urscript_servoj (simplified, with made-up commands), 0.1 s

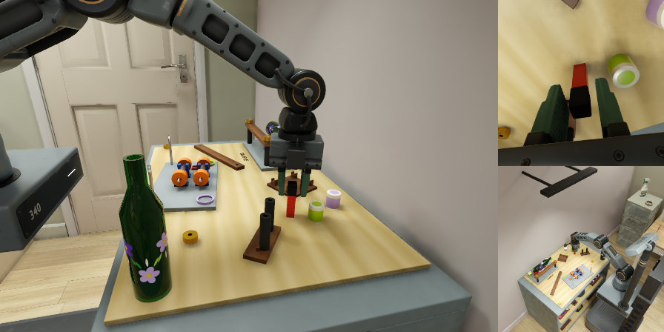R joints 7 57 65 0 58 -77, 643 -69 77, 0 0 -100, 94 -34 0, 32. Torso joints 411. Base. Camera 444 -528 317, 21 90 -37, 97 -22 1
servoj([0.1175, 0.9947, 1.1312, -0.0012, 1.0159, -1.3367])
rq_move(169)
set_torso([0.411])
set_base([0.000, 0.000, 0.0000])

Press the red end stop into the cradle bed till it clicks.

servoj([0.1174, 0.9965, 1.1279, -0.0012, 1.0170, -1.3366])
rq_move(231)
